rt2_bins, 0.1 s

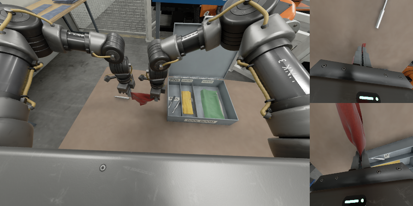R 468 5 982, 0 1 -100, 99 -16 -1, 5. L 494 167 983, 0 0 -100, 99 -15 0, 2. Base. Head 2 58. Camera 119 2 1493, 53 2 -85, 4 -100 0

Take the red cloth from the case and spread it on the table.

0 128 128 128 128 128 128 186 128 128 128 128 128 128 255 128 128 128 128 128
